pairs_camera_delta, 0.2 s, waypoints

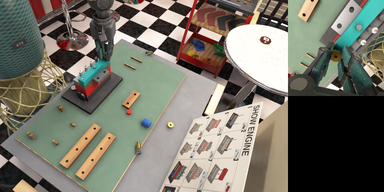R -158 -175 788, -9 59 80, -98 -19 3, 21. Base. Camera 724, 10 -59 -80

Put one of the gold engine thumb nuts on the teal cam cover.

position x=+1 y=-1 z=+1 rotation rx=-0.9 ry=+7.6 rz=+10.1 grip=-21 | base forward=+0 left=+0 turn_left=+0.0
